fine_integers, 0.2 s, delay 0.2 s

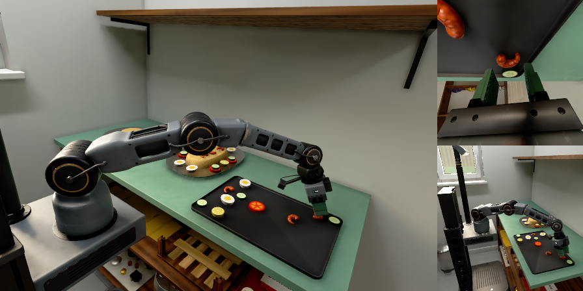R 543 -512 47, 14 -39 -91, 93 36 0, 44. Base. Camera -196 -584 495, 78 51 -38, 57 -82 8
54307,-51160,4705,15699,22791,-3503,4431,0,0,0

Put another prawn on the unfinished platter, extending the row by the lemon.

54502,-51472,3899,15482,22909,-3464,4431,1,0,0
